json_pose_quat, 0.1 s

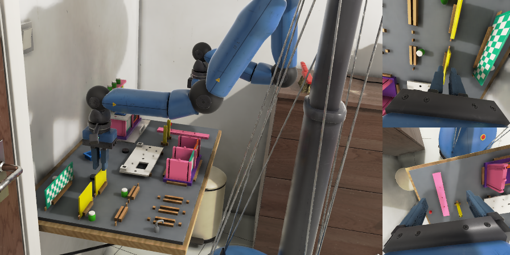R 327 -259 916, 0 0 -100, 0 100 0, 94. L 547 219 862, 0 0 -100, 100 2 0, 18. Base. Camera 76 1354 1536, 15 -90 -40, -98 -19 7
{"right": {"position": [0.327, -0.259, 0.916], "rotation": [0.000, 0.000, -1.000, 0.000], "gripper": 0.094}, "left": {"position": [0.547, 0.219, 0.862], "rotation": [0.000, 0.701, 0.713, -0.001], "gripper": 0.018}, "base": [0.000, 0.000, 0.000]}

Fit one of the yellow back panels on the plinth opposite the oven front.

{"left": {"position": [0.546, 0.219, 0.858]}}
